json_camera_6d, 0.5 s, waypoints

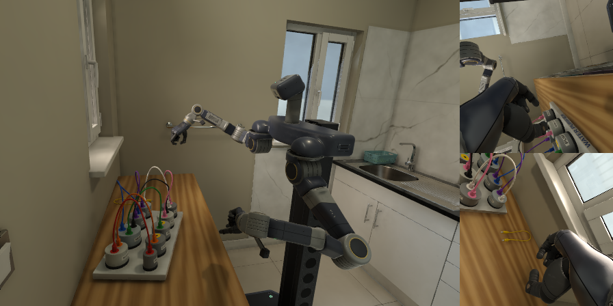R -308 -47 1521, -20 90 39, -72 14 -68, 11, tips 18 29 106, 17 65 107, 7 44 74, -10 40 66, -21 39 60. L -15 284 967, -77 38 52, -48 20 -86, 19, tips 15 -23 124, 15 -70 125, 6 -44 74, -10 -40 66, -21 -40 60. Base. Camera 1504, 6 -96 -26
{"right": {"position": [-0.308, -0.047, 1.521], "rotation": [0.665, 0.422, -0.616, -0.719, 0.137, -0.682], "gripper": 0.011, "thumb": [0.018, 0.029, 0.106], "index": [0.017, 0.065, 0.107], "middle": [0.007, 0.044, 0.074], "ring": [-0.010, 0.040, 0.066], "little": [-0.021, 0.039, 0.060]}, "left": {"position": [-0.015, 0.284, 0.967], "rotation": [0.427, 0.904, -0.030, -0.479, 0.198, -0.855], "gripper": 0.019, "thumb": [0.015, -0.023, 0.124], "index": [0.015, -0.070, 0.125], "middle": [0.006, -0.044, 0.074], "ring": [-0.010, -0.040, 0.066], "little": [-0.021, -0.040, 0.060]}, "base": [0.000, 0.000, 0.000]}

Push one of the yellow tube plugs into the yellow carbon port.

{"right": {"position": [-0.307, -0.048, 1.520], "rotation": [0.665, 0.422, -0.616, -0.719, 0.136, -0.682], "gripper": 0.011, "thumb": [0.018, 0.028, 0.106], "index": [0.017, 0.065, 0.108], "middle": [0.007, 0.044, 0.074], "ring": [-0.010, 0.040, 0.065], "little": [-0.021, 0.039, 0.060]}, "left": {"position": [-0.015, 0.284, 0.966], "rotation": [0.423, 0.906, -0.029, -0.471, 0.193, -0.861], "gripper": 0.018, "thumb": [0.015, -0.023, 0.124], "index": [0.015, -0.070, 0.125], "middle": [0.006, -0.043, 0.074], "ring": [-0.010, -0.040, 0.065], "little": [-0.021, -0.039, 0.059]}, "base": [-0.007, -0.057, 0.095]}
